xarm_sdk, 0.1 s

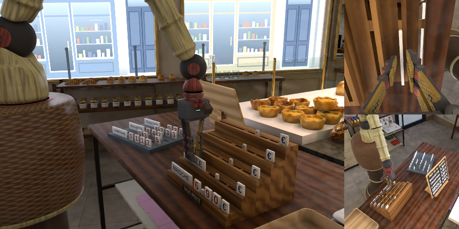R 465 -323 104, 0 0 -100, -99 13 -1, 21. Base. Camera -116 -1021 473, 56 79 -25, 81 -58 -2
arm.set_servo_cartesian([465.3, -322.5, 103.9, -179.7, -0.2, -97.4])
arm.set_gripper_position(135)
base.move(0.0, 0.0, 0.0)

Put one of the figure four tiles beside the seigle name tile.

arm.set_servo_cartesian([466.2, -318.9, 131.9, -179.6, -0.2, -97.4])
base.move(0.2, -0.1, 0.0)
